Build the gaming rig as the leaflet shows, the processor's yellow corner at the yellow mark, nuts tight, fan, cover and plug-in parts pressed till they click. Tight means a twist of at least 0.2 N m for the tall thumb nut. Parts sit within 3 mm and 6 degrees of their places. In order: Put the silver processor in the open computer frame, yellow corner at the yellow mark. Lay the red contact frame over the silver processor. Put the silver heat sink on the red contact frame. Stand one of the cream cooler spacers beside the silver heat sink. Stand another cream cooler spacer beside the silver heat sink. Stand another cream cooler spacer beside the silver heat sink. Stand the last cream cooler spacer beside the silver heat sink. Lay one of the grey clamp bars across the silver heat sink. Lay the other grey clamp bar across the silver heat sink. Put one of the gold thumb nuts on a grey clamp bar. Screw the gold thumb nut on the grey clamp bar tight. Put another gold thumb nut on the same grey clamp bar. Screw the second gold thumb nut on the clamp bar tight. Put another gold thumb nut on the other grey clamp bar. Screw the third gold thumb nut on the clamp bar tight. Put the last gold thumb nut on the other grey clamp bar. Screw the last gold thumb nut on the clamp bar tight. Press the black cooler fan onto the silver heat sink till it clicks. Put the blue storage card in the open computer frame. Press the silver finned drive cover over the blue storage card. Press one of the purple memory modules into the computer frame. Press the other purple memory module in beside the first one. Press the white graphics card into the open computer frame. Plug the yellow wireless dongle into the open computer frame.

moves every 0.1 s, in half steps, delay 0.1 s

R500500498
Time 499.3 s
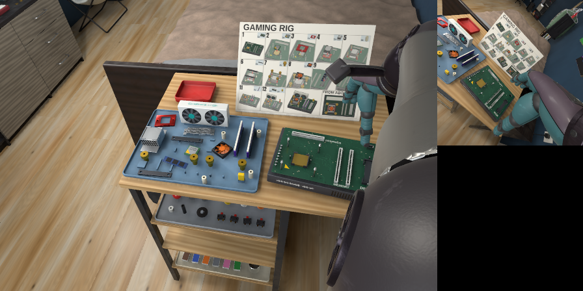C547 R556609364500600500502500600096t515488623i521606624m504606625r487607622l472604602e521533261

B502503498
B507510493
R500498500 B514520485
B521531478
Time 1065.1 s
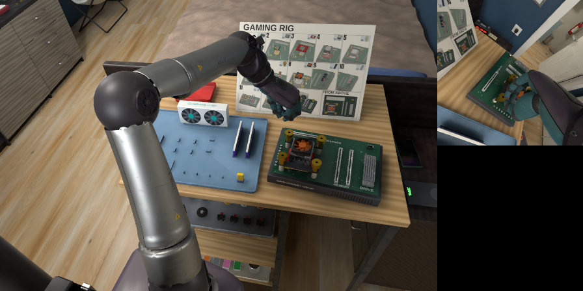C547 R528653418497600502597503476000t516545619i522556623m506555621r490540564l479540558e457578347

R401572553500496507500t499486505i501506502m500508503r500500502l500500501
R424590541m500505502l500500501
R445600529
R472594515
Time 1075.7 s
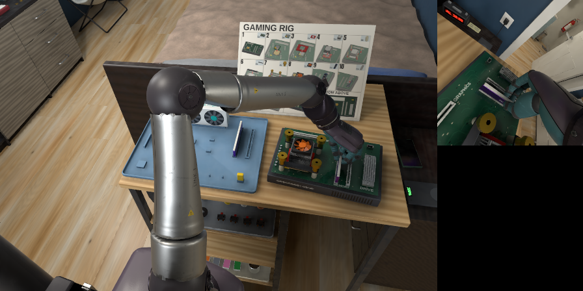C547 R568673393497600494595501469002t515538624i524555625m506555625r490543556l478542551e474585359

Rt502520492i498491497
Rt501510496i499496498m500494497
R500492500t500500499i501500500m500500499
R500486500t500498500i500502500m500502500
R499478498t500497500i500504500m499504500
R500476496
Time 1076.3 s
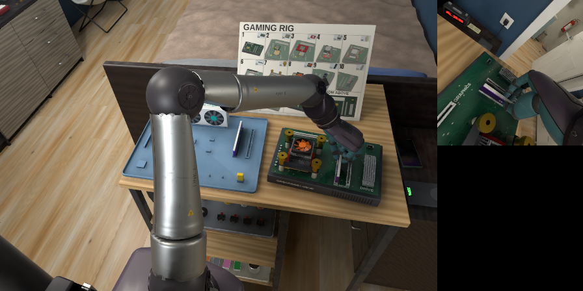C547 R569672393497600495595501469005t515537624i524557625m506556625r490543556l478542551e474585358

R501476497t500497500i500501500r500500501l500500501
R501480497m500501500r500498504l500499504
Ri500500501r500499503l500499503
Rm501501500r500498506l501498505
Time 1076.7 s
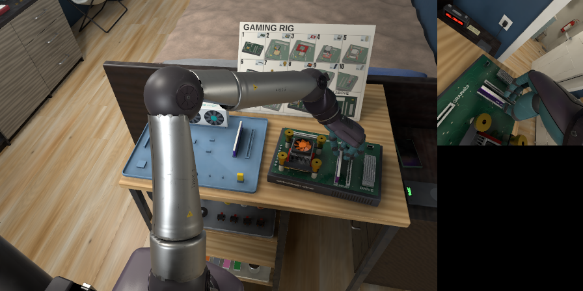C547 R568668393497600495595501469011t515534624i523559625m506559625r490542557l478541552e473584357

Rl500500503
Rr500500504l500500503
Rr500500502l500500502
Rr500500502
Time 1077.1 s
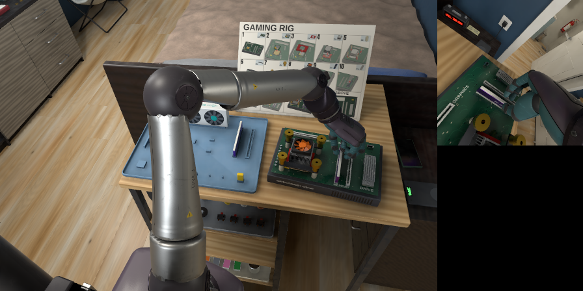C547 R568668393497600494595501469012t515533624i523560626m507560625r490541563l478540557e473584357

Rr500500502
R499500498r500500502l501500501
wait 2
R497480499t500497501i500503500m500503500l500499501
R490462503
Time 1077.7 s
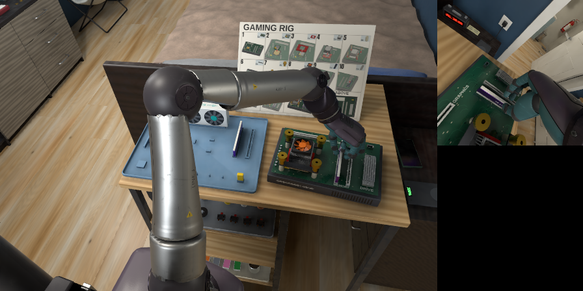C547 R568668393497600494595501469012t515533624i523560626m507560625r490541566l479540559e473584357

R462446518503498501500t500498500m500502500
R429448537
R398460552503496501500
R384474559504496502500
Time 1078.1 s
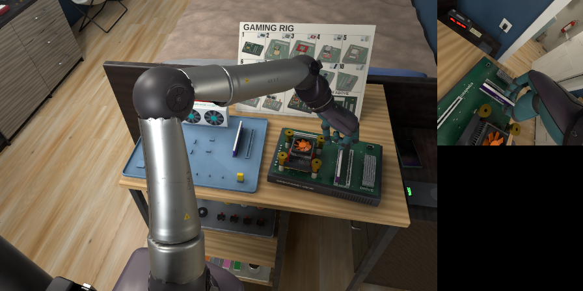C547 R561660397497600496595502470017t515531624i523562626m507563625r490541566l479539560e470581353

R379488562504496502500
R377496563504496502500
R377504563502494503500
R377512563502494503500
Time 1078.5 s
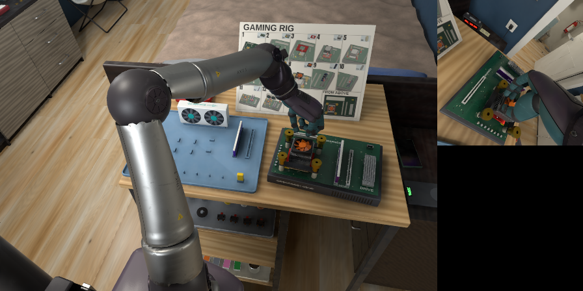C547 R541658408496600497596503472017t515531624i523562626m507563625r490541566l479539560e461579350

R377520563505494504500
R379526562
R380536561504496502500
R385546558502496503500
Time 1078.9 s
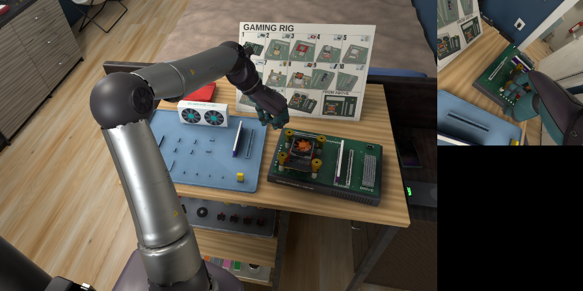C547 R520661419495600499597505475017t515531624i523562626m507563625r490541566l479539560e454580350

R397560554504496502500
R410572545502496503500
R437572531e481526530
R462564518e490522525
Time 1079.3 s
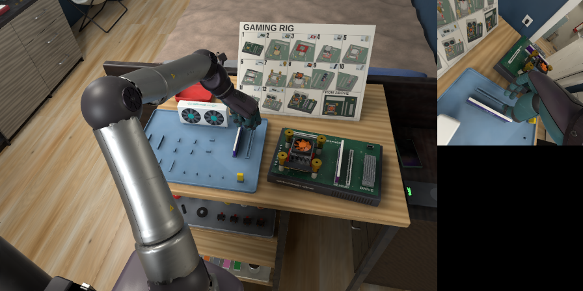C547 R503672428494600500597506478017t515531624i523562626m507563625r490541566l479539560e447585354

R485540507
R496520500503500501500
hold
R501500497
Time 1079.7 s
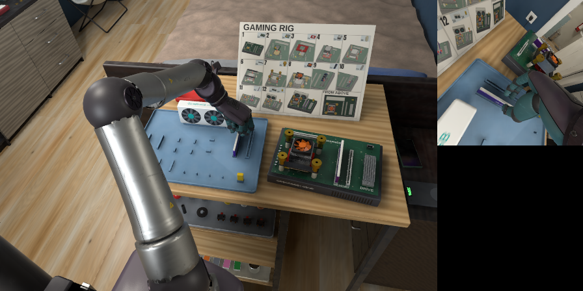C547 R499679430493600501597507478017t515531624i523562626m507563625r490541566l479539560e446588358

hold
hold
R501510497
R501522497500498500500
R501528497
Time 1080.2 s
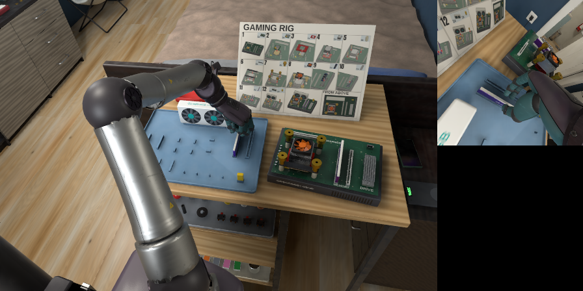C547 R499679430493600502597507478017t515531624i523562626m507563625r490541566l479539560e446588358

R501526497
R501516497
hold
hold
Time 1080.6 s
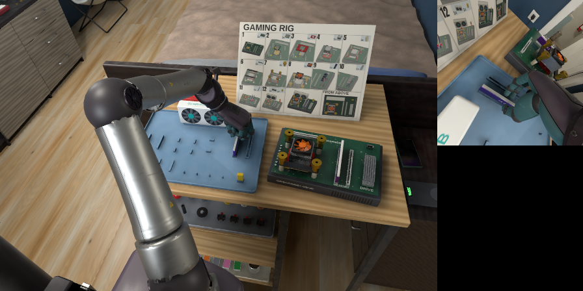C547 R499683430493600501598507479017t515531624i523562626m507563625r490541566l479539560e445589359

hold
Rt500505500i500494500m500495500
hold
Rt500505500i500493500m500494500
Rt500504500i500493499m500494499
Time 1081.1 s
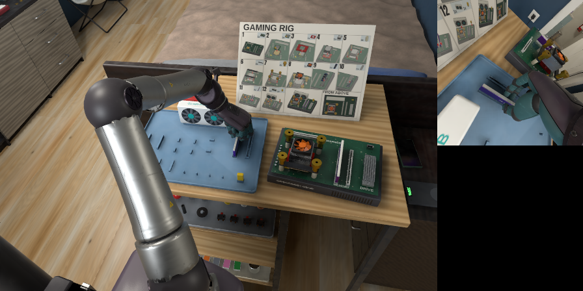C547 R499684430493600501598507479010t515534624i523558626m507559626r490541566l479539560e445589359

Rt500504500i500493499m500494500
Rt500499500i500499499m500494500
Rt501505498i499497499m499499499
Rt501512496i499495498m499498497r500500498l500501498
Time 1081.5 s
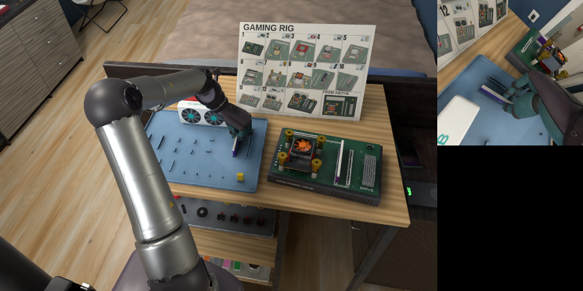C547 R499684430493600501598507479004t515534625i524554626m507554626r490541566l479539560e445589359

Rt502519493i498493497m499496496r500500497l501500497
Rt502517494i498492497m500494497l501500497
Ri498491497m500493497r500500497l501501497
R501494497r500500497l501500497
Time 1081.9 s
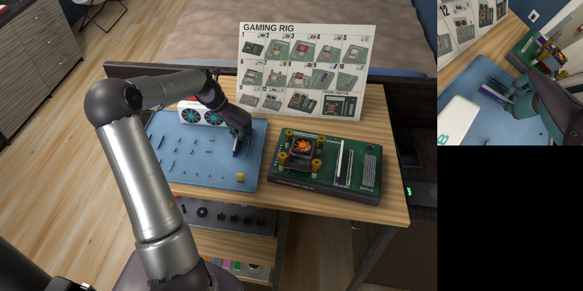C547 R499684430493600501598507479002t515537624i524554626m506555625r490540564l479539557e445589359

R502490499l500500498
R500484500t501515495r500500497l500500498
R501480497
R501484497r500500497l500501498
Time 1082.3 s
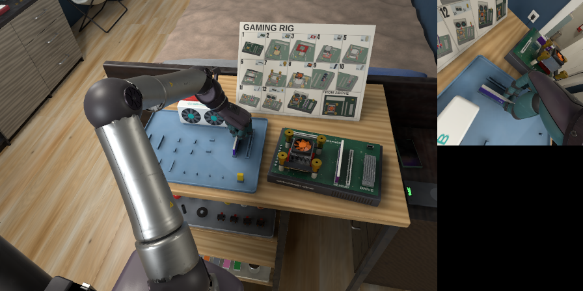C547 R499683430493600501598507479002t515537624i524554626m507554625r491540560l479540554e446589359

R501490497
hold
Rr499501499l500501499
hold
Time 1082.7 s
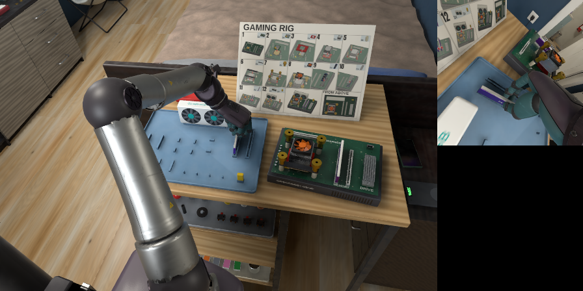C547 R499681430493600501598507479002t515537624i524553626m507555625r491540558l479540552e446588358

hold
R502478496r500501499l500501499
R506456494
R520426488500502500500
R540408478t502515495r500502499
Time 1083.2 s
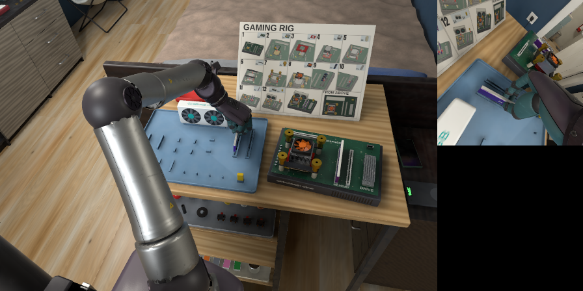C547 R500677430493600501598507479002t515537624i524553626m507555625r490542556l478542551e446587357

R567406464499506498500
R587412454499506498500
R602428445499508498500
R612440441499508498500
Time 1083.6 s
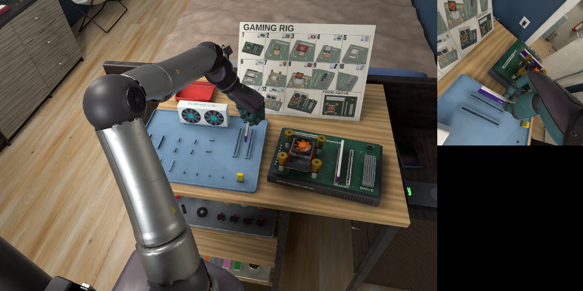C547 R511662424494600501597506476002t515537624i524553626m507555625r490543556l478542551e450582351

R616454436498508497500
R620462436498508497500
R621470433500508496500
R624478434500510496500
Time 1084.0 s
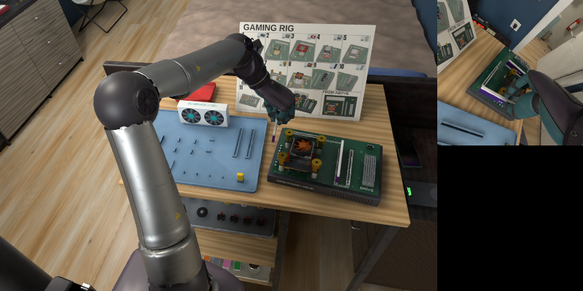C547 R530654414495600500596504472002t515537624i524553626m507555625r490543556l478542551e457579348

R623484432500510496500
R624490434498510497500
R624496434498508497500
R624502434498508497500
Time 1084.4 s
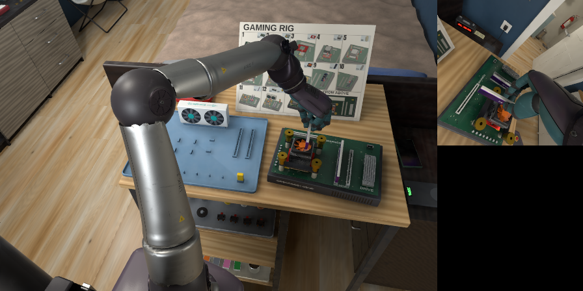C547 R551652404497600500594502466002t515537624i524553626m507555625r490543556l478542551e464578348

R621514433500508496500
R614528437500508496500
R587558451501506497500
R557582467
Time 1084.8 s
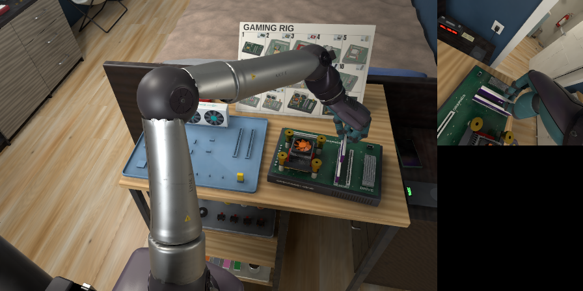C547 R571655393499600499593501462002t515537624i524553626m507555625r490543556l478542551e472580352

R527588483500502500500
R509574492
R502544496
hold
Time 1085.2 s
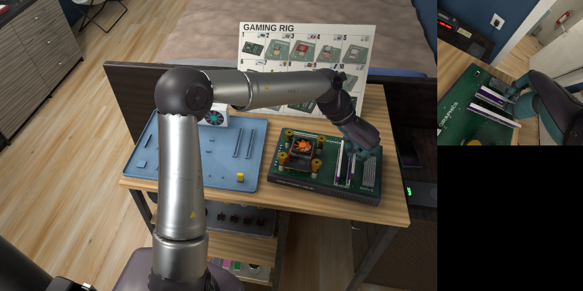C547 R576668390499600499592501461002t515537624i524553626m507555625r490543556l478542551e478585357

R499504498
R499500498
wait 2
R499502498499502498500
R498506501496502498500
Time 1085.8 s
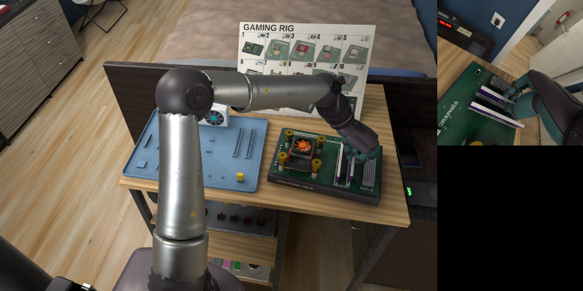C547 R576670390499600499592500461002t515537624i524553626m507555625r490543556l478542551e478585359

R498508501
R500506500
R501506497
R501506497
